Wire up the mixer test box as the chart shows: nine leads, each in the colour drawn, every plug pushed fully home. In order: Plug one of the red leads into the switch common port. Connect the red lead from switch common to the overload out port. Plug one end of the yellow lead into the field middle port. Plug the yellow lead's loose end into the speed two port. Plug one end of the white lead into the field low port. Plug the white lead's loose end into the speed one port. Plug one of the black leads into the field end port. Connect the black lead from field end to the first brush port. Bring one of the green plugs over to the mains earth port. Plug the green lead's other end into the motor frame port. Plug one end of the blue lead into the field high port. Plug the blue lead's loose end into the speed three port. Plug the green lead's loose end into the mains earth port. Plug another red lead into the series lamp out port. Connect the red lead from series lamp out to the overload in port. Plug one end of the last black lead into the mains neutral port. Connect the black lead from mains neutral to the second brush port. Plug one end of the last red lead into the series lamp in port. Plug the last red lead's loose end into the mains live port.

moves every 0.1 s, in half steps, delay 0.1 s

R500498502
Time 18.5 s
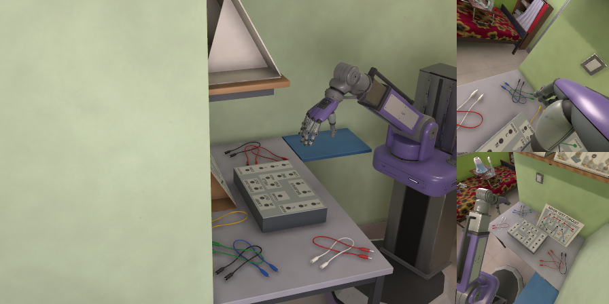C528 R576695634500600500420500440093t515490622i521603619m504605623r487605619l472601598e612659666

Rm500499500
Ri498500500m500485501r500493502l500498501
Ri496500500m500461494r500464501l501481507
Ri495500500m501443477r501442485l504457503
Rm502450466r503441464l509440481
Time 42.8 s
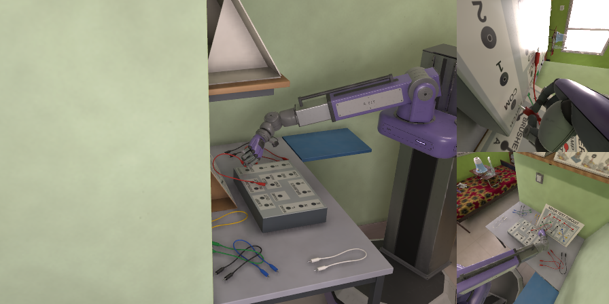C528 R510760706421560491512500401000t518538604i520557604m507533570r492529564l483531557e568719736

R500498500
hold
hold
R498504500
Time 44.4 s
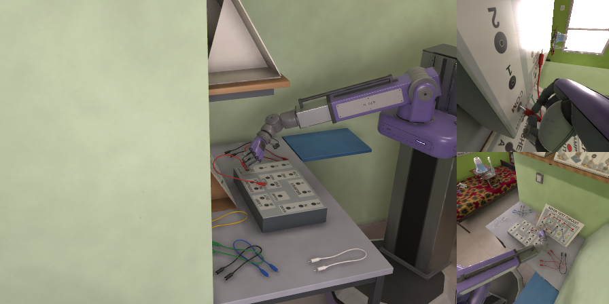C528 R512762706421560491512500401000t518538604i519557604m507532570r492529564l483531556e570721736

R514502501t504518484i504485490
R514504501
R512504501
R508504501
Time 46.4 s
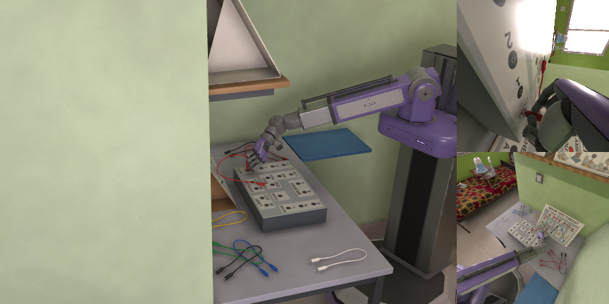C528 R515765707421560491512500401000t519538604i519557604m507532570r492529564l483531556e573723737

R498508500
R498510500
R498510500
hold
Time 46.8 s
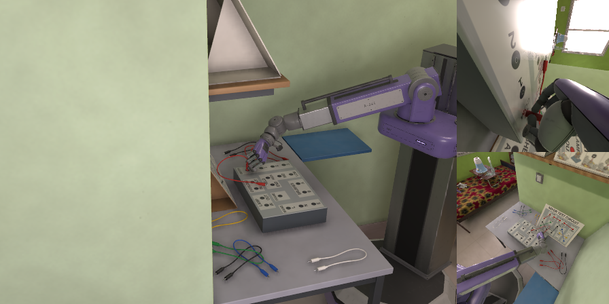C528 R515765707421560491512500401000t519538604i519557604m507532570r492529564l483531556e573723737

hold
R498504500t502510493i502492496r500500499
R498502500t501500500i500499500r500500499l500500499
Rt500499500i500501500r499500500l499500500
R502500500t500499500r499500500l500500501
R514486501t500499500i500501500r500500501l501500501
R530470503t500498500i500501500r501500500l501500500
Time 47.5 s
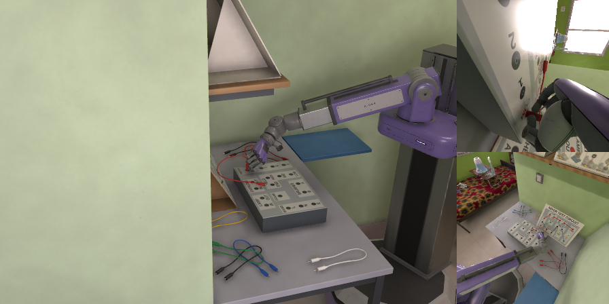C528 R516765707421560491512500401000t519537604i519558604m507532570r492529564l482531556e574723737

R548456505t500495501i499505501m500500503r500500502l501500502
R554448506t499493500i498508501r500499505l500499505
R542448502501496494500t499493501i499507501m500502510r499501509l500501509
R520450498501492486500t499496500m500501507l500501506
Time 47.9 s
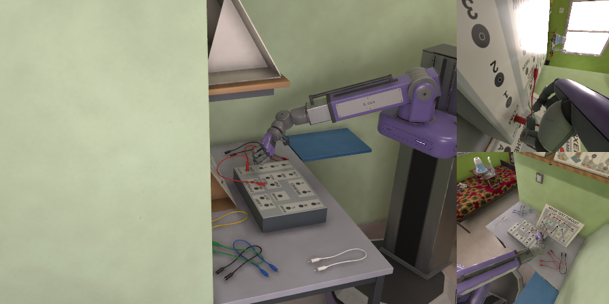C528 R526755708422561490513500401005t518529605i518566605m507533574r492529570l482530561e583714737

R493452487503486474500t500499499m500503510r500501505
R474452475506482462500t500500499m500502507r500501503l500500505
R454454461511478453500m499502507r500501504l500501506
R439458451513476449500m499501503l500501505
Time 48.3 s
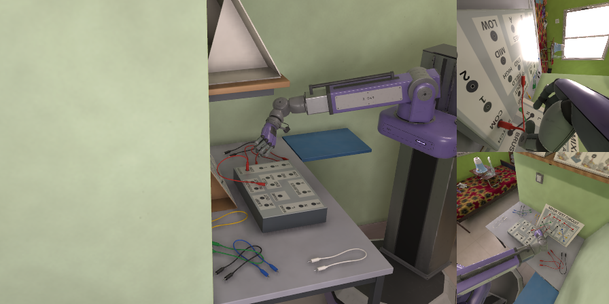C528 R523746703440579485525500403008t518528604i518567606m507535585r492530576l482531568e567700735

R427462446516474447500m500501502
R425466446517474448500r500501500
R433474451519476452500
R444482458518478460500
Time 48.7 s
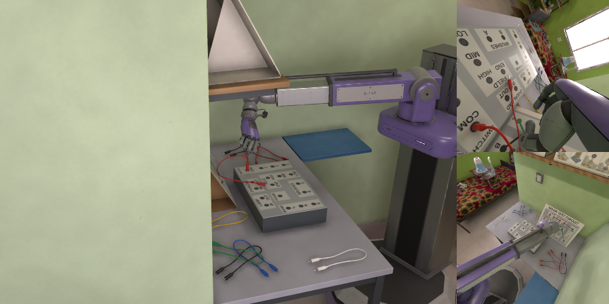C528 R509740693475596489541500409009t518528604i518567606m507536586r492532578l482532570e532689723

R459492470515484469500
R472498479512488477500
R489500489
R498498496500498496500
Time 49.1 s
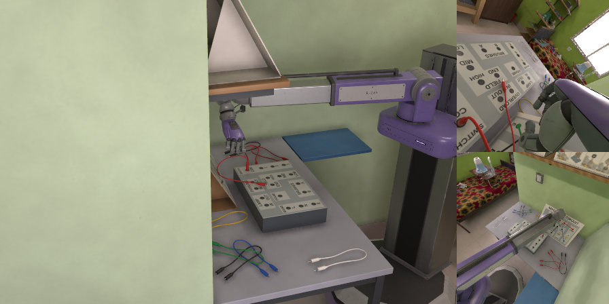C528 R503739688492600496549500413009t518528604i518567606m507536586r492532578l482532570e515688714

hold
R502498502500500500500
hold
hold
R502498500500510500500
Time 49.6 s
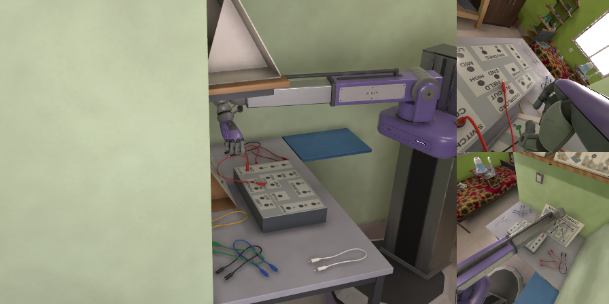C528 R503739688493600496550500413009t518528604i518567606m507536586r492532578l482532570e515688714

R502496500500522500500
R504494500500532500500
R504494500500540500500
R504492500500548500500
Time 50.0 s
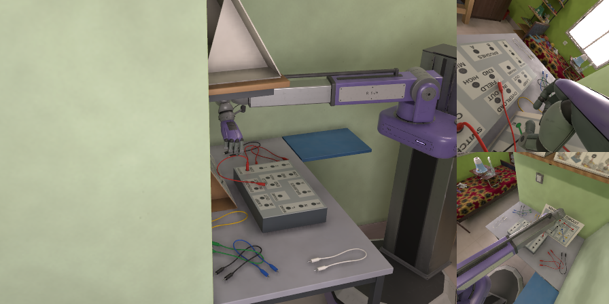C528 R504739688493600497534500406009t518528604i518567606m507536586r492532578l482532570e520688716

R502492500500554500500
R504490498500556500500
R509490495500554500500
R525496489501548494500
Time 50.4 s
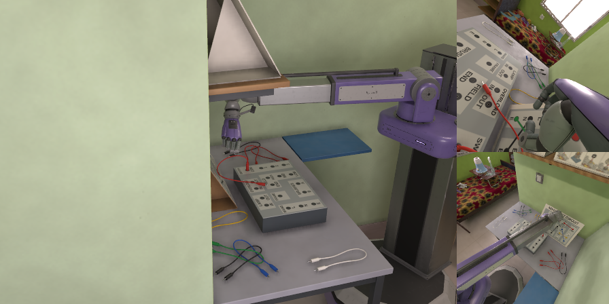C528 R504737688493600500497500400009t518528604i518567606m507536586r492532578l482532570e531686717

R544508480501540488500
R563532470500524484500
R574552465498510484500
R566562469498502484500
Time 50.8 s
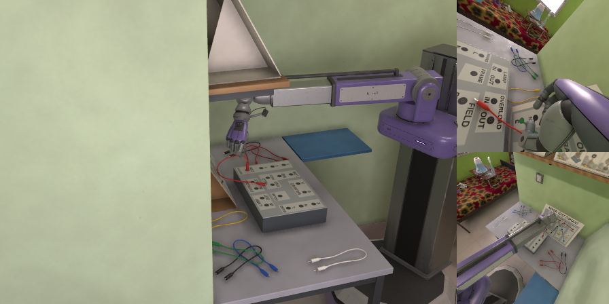C528 R516743682504600501473502404009t518528604i518567606m507536586r492532578l482532570e543691712

R551564477499500486500
R531560487499500490500
R517550494
R506530499
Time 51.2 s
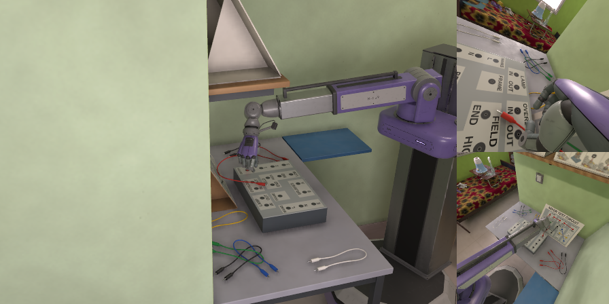C528 R523754679511599500473503404009t518528604i518567606m507536586r492532578l482532570e547702709

hold
R502498500
hold
hold
R508510499
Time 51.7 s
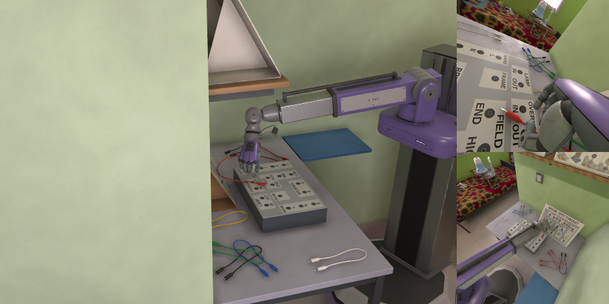C528 R524757679511599500473503404009t518528604i518567606m507536586r492532578l482532570e547703709

R517522496
R523532494
R525536495
R519536496
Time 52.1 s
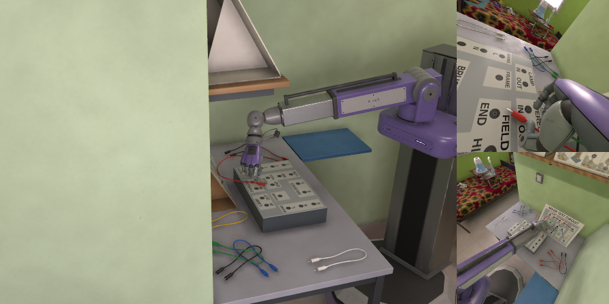C528 R527763678511599500473503404009t518528604i518567606m507536586r492532578l482532570e550708708

R510534499
R502524500
R502516500
hold
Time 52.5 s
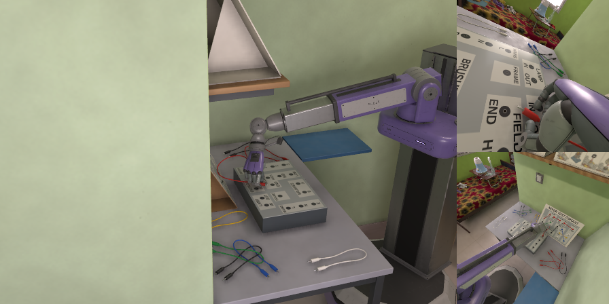C528 R529768677511599500473503404008t518528604i518567605m507536586r492532578l482532570e551713708

hold
Rt500504500i500498501
Rt499505500i500496501
hold
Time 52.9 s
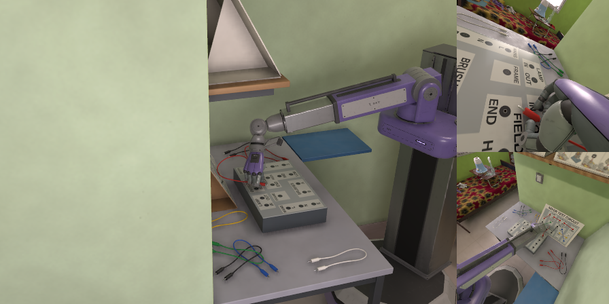C528 R529769677511599500473503404004t518531604i518564604m507536587r492532578l482532570e551713708

Rt500503500i501496500
Ri500496500
Rt500502500i500496500
Rt500503500i500496500
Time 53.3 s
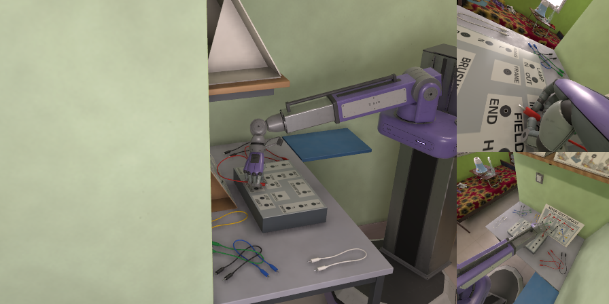C528 R529769677511599500473503404000t517534604i519559604m507536587r492532578l482532570e551713708

Ri500500501
Rt500501499i500499499r500499499
Rt501503498i501496498m500499496r500499496l501500498
Rt501505497i501494497m500498496l501499496
Rm500498496r500499496l502499496
Rt500505498i501494497m500498496r500499496l502499496
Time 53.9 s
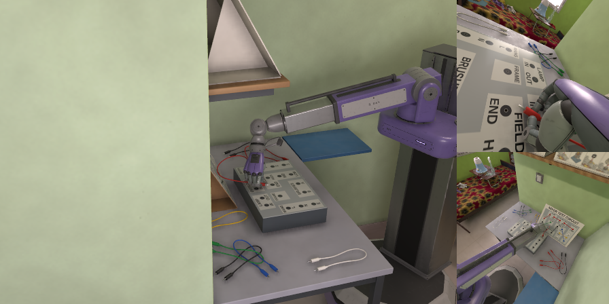C528 R529769677511599500473503404000t518536603i519558603m507535583r492531575l483531566e551713708

Rm500498496r500499496l501500496
Rm500499496r500499496l501499496
Rm500499496r500499496l501499496
Rm500499496r500499496
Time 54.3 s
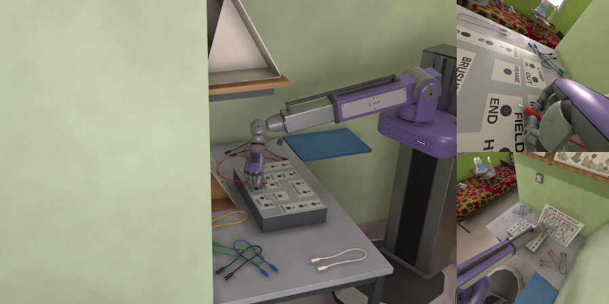C528 R529769677511599500473503404000t518537603i519558603m507533578r492529570l484530561e551713708

Rm500499496r500499496l500500498
Rm500499496r500499496
hold
Rm500500497r500500496l500501499
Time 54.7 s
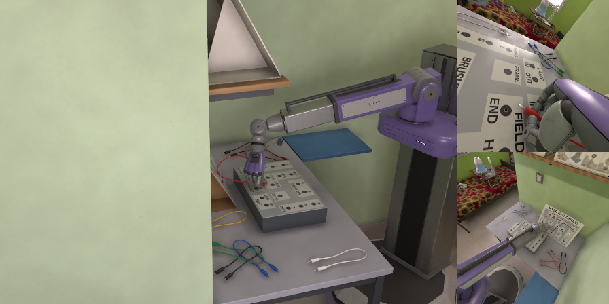C528 R529769677511599500473503404000t518537603i519558603m507532572r492528566l483530558e551713708

Rt501506497i502492496m500501498r500500497
R500494502t501512493i503487492m500501499r499501498l500501501
R500482502t502516490i504483489r499501498l501501501
R502466500m500500499
R502454502502502504500t502518488i504484488l501500500
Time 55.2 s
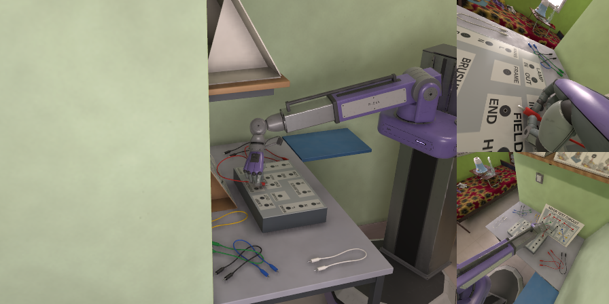C528 R529766677511599500473503404000t518537604i519556603m507533571r492529565l483531557e552710708

R498440504506508517500r500500498
R495434508509514531500
R493440511512518539500
R491454513516520544500
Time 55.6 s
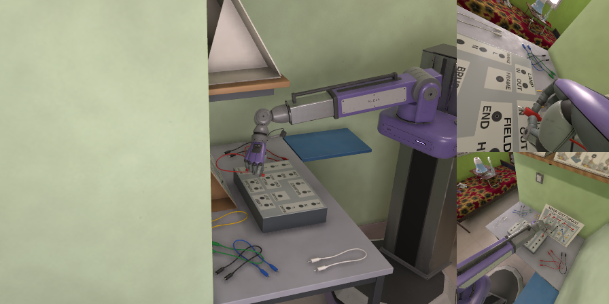C528 R527755678497600504466503406000t517537604i519556603m507532570r492529564l483531557e561699707

R484468514519522546500
R482482518521522546500
R480494518523522547500
R480502518526522545500
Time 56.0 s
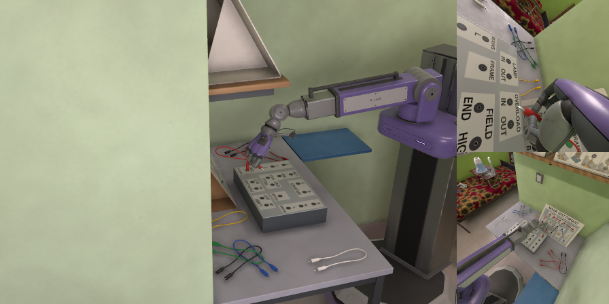C528 R523749682468593520451502413000t517537604i519556603m507532570r492529564l483531557e575698702

R480510518528524545500
R482518516528524543500
R485526510526520539500
R487532507525516533500
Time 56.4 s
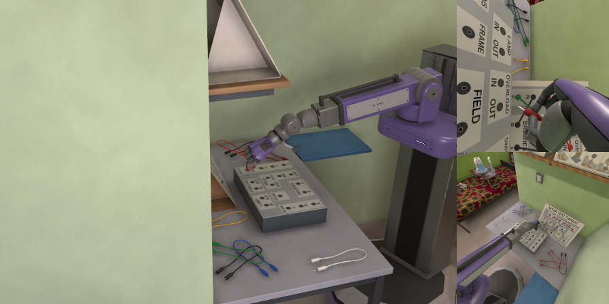C528 R518752687447572545436501423000t517537604i519556603m507532570r492529564l483531557e583707695

R492538503520510524500
R496542500512506515500
R498532500
hold
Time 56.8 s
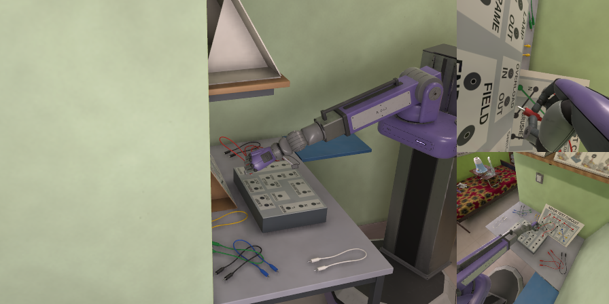C528 R516759688441560554432500427000t517537604i519556603m507532570r492529564l483531557e585718690

Rt503518487i503485489
hold
hold
hold
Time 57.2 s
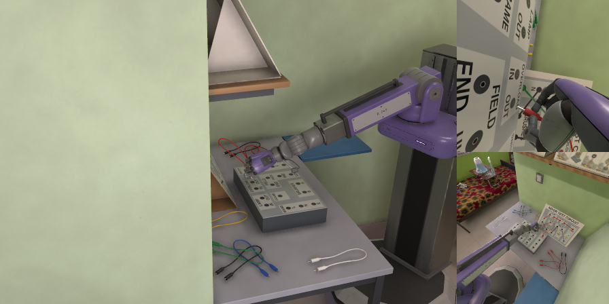C528 R516759688441560554432500427000t517537604i520556603m507532570r492529564l483531557e585718690

hold
R502500504
hold
hold
hold
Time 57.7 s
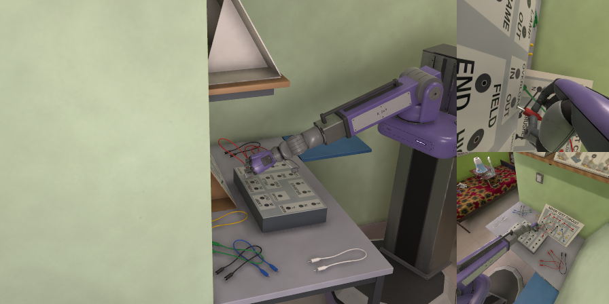C528 R516759688441560554432500427000t517537604i520556603m507532570r492529564l483531557e585718691

R498504498
R497510494
R497510494
R500508498
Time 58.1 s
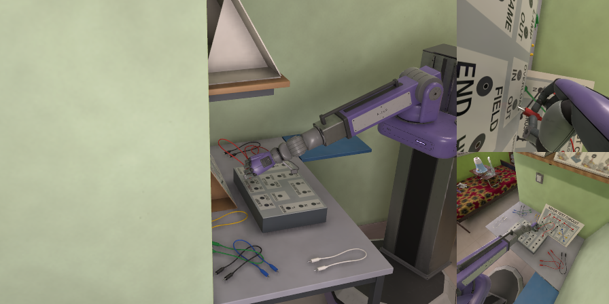C528 R515761687441560554432500427000t517537604i520556603m507532570r492529564l483531557e584719690

R502508502
R502508502t504518486
R504506498
R508500497
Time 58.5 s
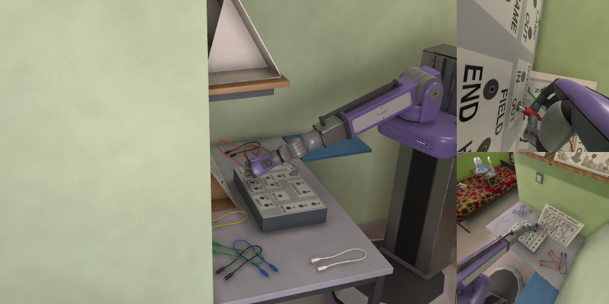C528 R516762687441560554432500427000t517538604i520556603m507532570r492529564l483531557e585721690

R511498495
R511500495
R511502495
R511504495500502500500
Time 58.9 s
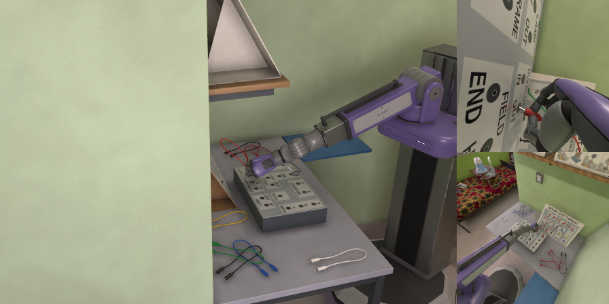C528 R517762686441560554432500427000t516538604i520556603m507532570r492529564l483531557e586720689

R513504493
R513506493
hold
hold
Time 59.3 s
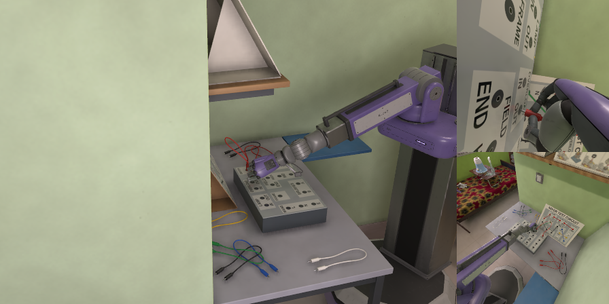C528 R519762685442560555432500427000t517538604i520557603m507532570r492529564l483531557e588720688

hold
hold
hold
R502506498t505518485i503485490
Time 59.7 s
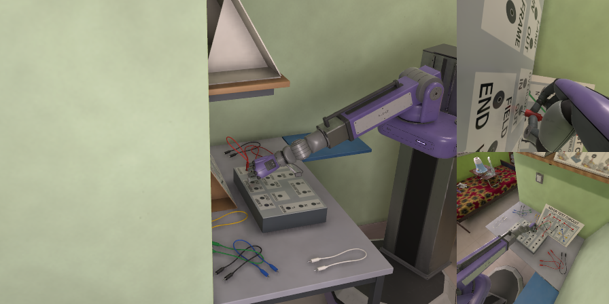C528 R519762685442560555432500427000t517538604i520557603m507532570r492529564l483531557e588720688

R504508498
R502510498
R500510500
R500514500
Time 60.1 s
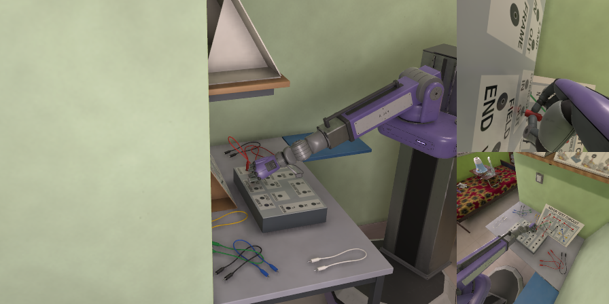C528 R520763685442560555432500427000t518538604i519557603m507532570r492529564l483531557e588721687

R500514500
R498516500
R498516502
R498514502
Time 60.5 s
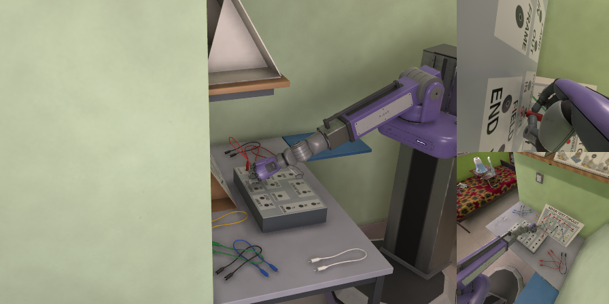C528 R520765684442560555432500427000t518538604i519557603m507532570r492529564l483531557e588723687

hold
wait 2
R498504502t502510494i501492496r500500499
R498500502t500500499i500499500r500500501l500500501
Rt500499500i500501500r499500500l499500500
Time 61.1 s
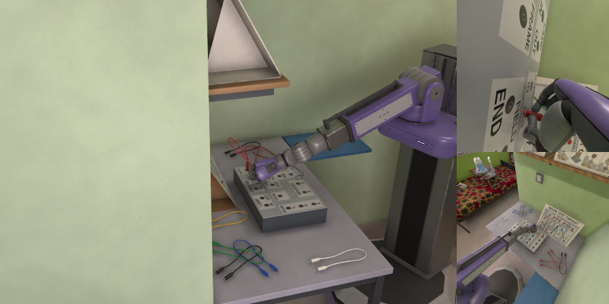C528 R520765684442560554432500427000t518537604i519557604m507532570r492529565l483531557e588723687

R500498500r500500499l500500499
R511486491t500499500i500501500r500500499l501500500
R522472480t500498500i500501500l501500500
R535456469t500495500i499505501m500500501r500500501l500500501
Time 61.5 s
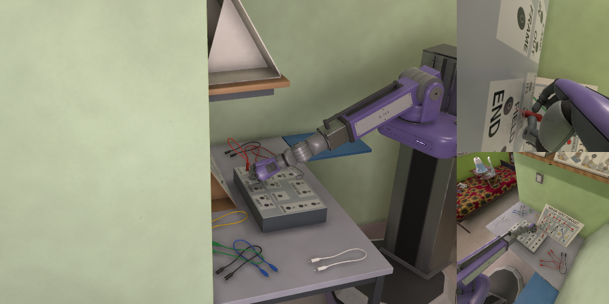C528 R522763682442560555432500427000t518536604i519559604m507532570r492529564l483531556e590721686

R540448466t500498500i500502501m500502505r500501507l500499505
R531446471t500497500i499504501m500502507r500501506l500500509
R520444478498504498500t500497500i499503501m500500509l500500506
R508428485495512493500i499503500m499502509r499501507l500501505
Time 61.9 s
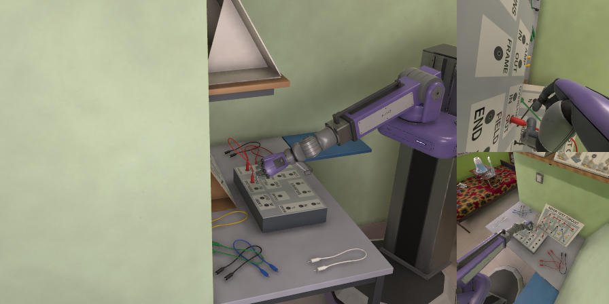C528 R529752676443561555431500428002t518532604i518563605m507534578r492530571l482530563e596711681

R497410488491520491500t500499500m499502505r499501506
R478394496487530489500m500502504
R457390506483538486500m500501503r500501502l500502505
R434394517477546486500
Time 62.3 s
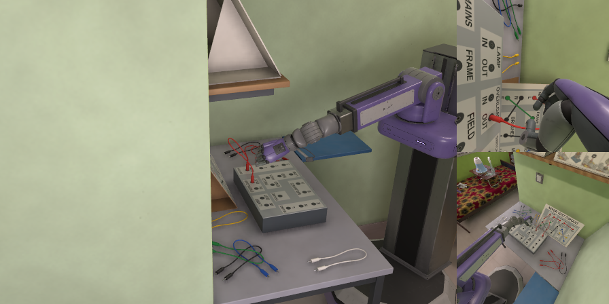C528 R525732675459570558418500443005t518530604i518565605m507536584r491531577l482531567e589692675

R417408526473550485500m500501502
R406426533471552487500m500501502
R404442536473552489500l500500501
R416460536475548493500
